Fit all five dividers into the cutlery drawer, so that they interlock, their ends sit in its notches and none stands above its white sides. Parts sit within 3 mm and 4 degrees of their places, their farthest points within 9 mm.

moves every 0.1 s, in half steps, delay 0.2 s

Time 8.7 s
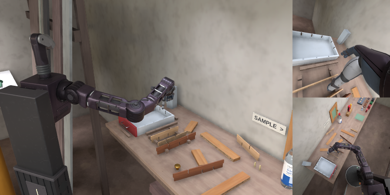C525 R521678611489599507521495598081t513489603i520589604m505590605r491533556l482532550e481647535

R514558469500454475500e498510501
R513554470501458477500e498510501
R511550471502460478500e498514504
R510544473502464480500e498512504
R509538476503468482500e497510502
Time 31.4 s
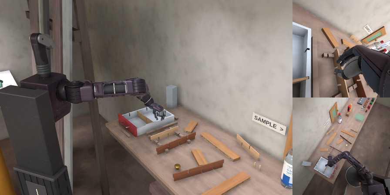C525 R513710627505599491598493481017t513525604i520554606m506554606r492533555l482533550e483634575

R539502443509534500500e506500471
R539502443509534500500e505496472
R539502443511536499500
R537502444510536497500
R537502444509534495500
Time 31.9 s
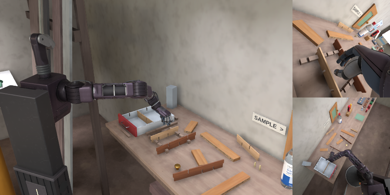C525 R523711613504600498588496452017t513525604i520554606m506554606r492533555l482533550e485634567

R536502445509534495500
R537502444509534495500
R536502445509534495500
R533502449507532496500
R526502457505526497500
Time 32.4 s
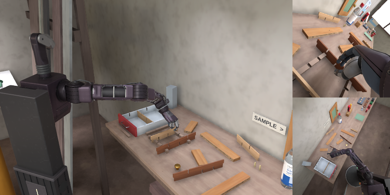C525 R533712599508600505569498428017t513525604i520554606m506554606r492533555l482533550e485635561

R519500469502518496500
R508498486502510496500
hold
R497500502500500500500
hold
